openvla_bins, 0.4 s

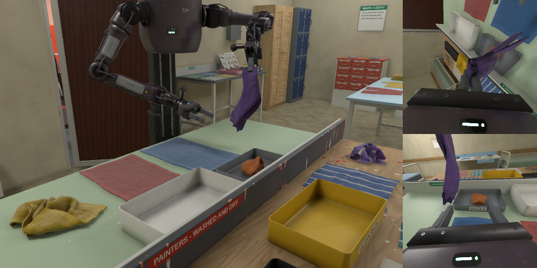R 23 -75 1387, 83 41 -37, -50 27 -82, 80. L 210 -270 1312, -14 86 -49, 28 51 81, 6. Base. Camera 562, 0 -95 -31

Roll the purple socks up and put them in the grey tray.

128 128 128 128 128 128 185 98 134 100 123 127 131 12 128 128 128
